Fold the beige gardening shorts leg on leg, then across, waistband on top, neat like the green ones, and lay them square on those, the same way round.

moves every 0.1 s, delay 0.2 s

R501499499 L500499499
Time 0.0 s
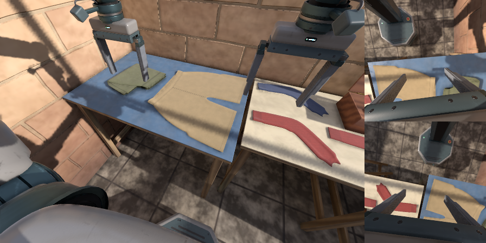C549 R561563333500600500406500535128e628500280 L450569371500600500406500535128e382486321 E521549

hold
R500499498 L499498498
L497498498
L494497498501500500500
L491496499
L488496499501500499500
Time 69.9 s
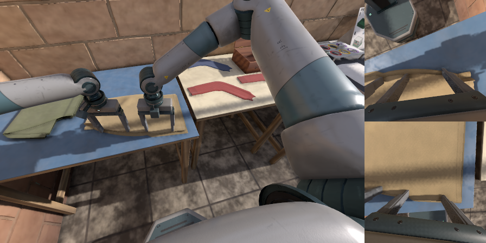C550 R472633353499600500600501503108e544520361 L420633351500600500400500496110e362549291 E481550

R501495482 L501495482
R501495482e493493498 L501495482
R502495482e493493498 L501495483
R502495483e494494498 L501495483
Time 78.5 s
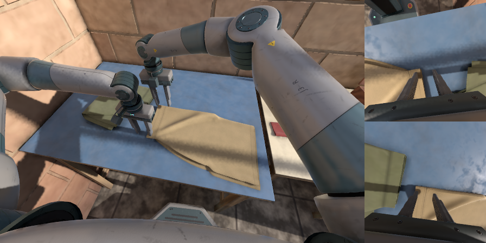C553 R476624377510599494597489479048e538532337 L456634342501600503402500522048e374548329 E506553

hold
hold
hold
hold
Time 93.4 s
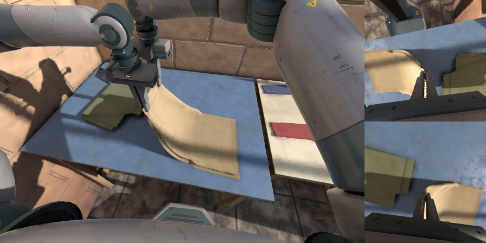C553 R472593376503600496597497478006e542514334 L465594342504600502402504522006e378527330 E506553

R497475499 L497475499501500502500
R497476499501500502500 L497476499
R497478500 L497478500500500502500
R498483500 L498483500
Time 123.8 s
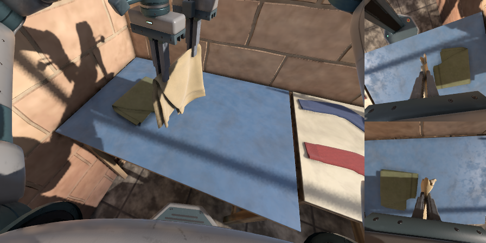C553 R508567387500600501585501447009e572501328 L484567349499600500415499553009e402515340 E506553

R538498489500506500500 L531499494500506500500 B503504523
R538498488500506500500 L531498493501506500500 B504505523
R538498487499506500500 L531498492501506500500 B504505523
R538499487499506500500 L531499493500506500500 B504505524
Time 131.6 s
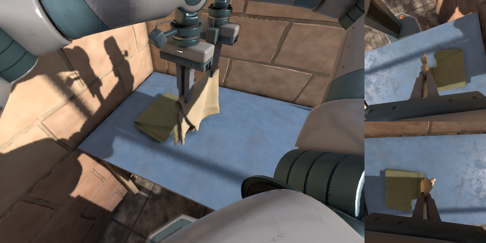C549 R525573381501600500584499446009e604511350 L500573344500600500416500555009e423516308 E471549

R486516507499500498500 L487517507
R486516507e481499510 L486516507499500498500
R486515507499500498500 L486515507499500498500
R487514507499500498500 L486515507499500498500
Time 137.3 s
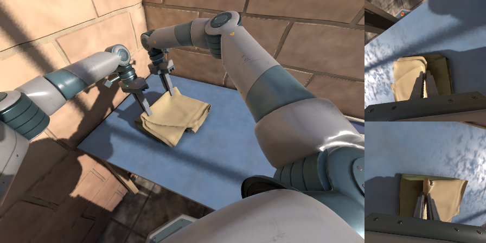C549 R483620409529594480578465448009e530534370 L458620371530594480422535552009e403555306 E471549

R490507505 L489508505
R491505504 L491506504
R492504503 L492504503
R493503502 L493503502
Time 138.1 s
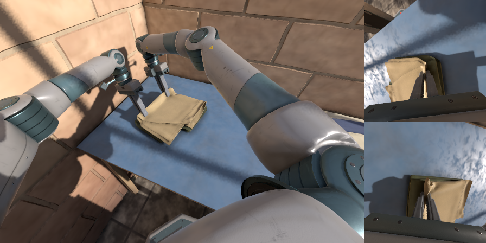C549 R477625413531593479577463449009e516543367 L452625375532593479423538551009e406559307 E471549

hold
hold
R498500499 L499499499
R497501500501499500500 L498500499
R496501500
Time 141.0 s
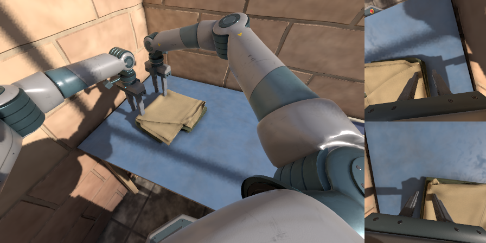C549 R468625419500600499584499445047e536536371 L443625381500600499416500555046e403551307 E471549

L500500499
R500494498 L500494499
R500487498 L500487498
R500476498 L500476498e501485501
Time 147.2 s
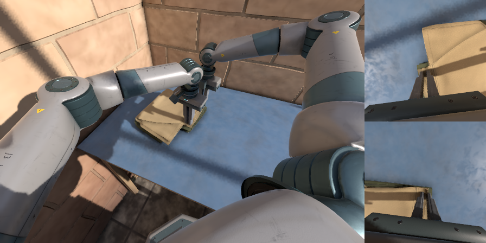C549 R524627396498600498584500445011e597531360 L506627366502600503416500555010e435551315 E471549

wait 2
R501496499 L499496498
R501491499 L499492498
R500484499 L500485499
R500478498500500500510 L500479499500500500510
R499472498 L500472498
R500467497500500500540 L499468497500500500533
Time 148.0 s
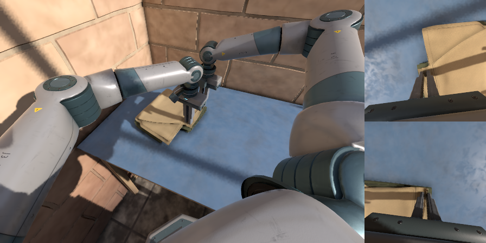C549 R524625396498600497584500445010e597531359 L506625365502600503416500555010e435550315 E471549

R500462497 L498464497
R501460496500500500539e503484495 L497461496500500500538e498477499
R503459495 L496459495e497475498
R504459492500500500536 L495459493500500500536e496477498
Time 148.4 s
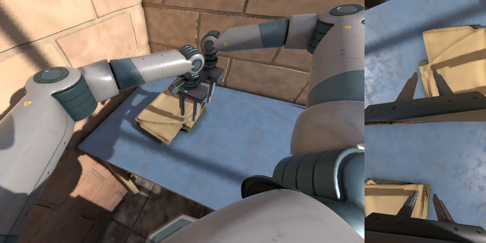C549 R524615395498600497584500445052e599527358 L506615365502600503416500555050e434544315 E471549

R507460489 L492461491e492479497
R508461486499500499511 L489462489500500500512e488479496
R510464482 L486464485e484480495
R512466479 L484466483e481481494
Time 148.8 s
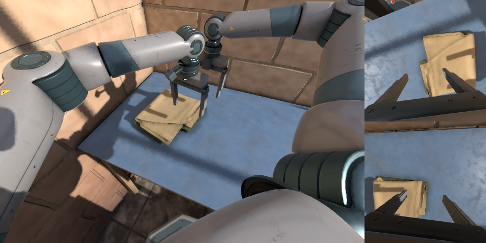C549 R526602393498600498584501445117e602522355 L504602364502600503416500555115e432536314 E471549

R515469476500500500500 L481469480
R517472474 L479472478
R518475471 L478475476
R519477470 L475477475
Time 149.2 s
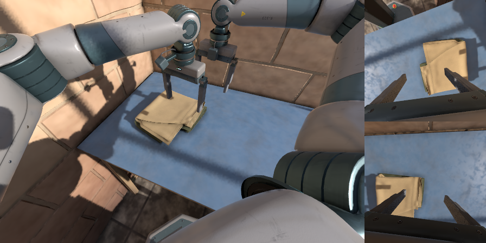C549 R530590387498600497584500445128e607519351 L499590359502600504416500555127e425529312 E471549

R520480469 L474480473
R520482468 L474482472
R521483467 L473483472
R521484467 L473484472
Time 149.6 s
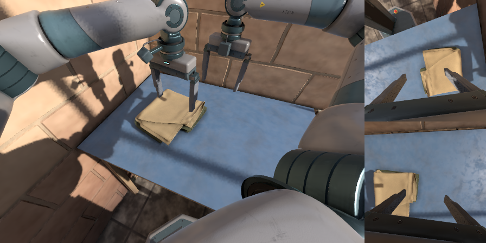C549 R537582378498600498584501445128e615521345 L491582351502600504416500555127e415524309 E471549

R521486468 L474486473e470491486
R519488469 L475489474
R517490473 L478490477
R514492477 L482492480
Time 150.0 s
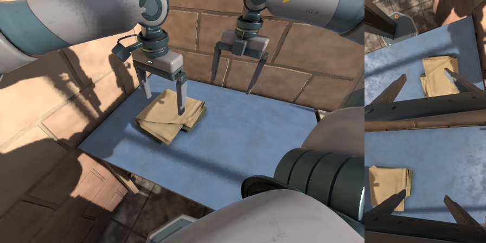C549 R543577368498600498584501445128e623524339 L483577343502600504416500555127e404521304 E471549

R511494482 L486494484
R508495486 L489496488
R505497491 L493497492
hold
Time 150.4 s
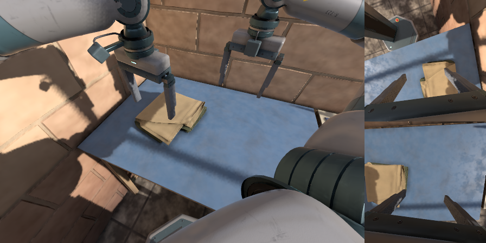C549 R549574359498600498584500445128e628528335 L475574335502600504416500555127e396520301 E471549

hold
hold
hold
hold
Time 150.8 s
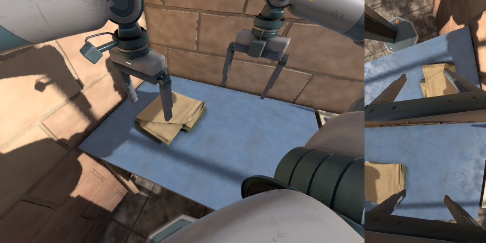C549 R551574357498600497584500445128e629529334 L474574333502600503416500555127e395519300 E471549

hold
hold
hold
hold
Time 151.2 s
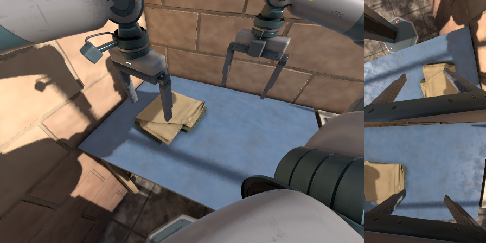C549 R551574357498600497584500445128e629529334 L474574333502600503416500555127e395519300 E471549

hold
hold
hold
hold
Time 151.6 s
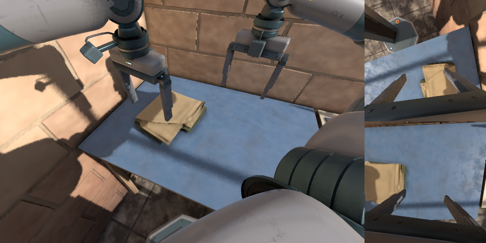C549 R551574357498600497584500445128e629529334 L474574333502600503416500555127e395519300 E471549

done
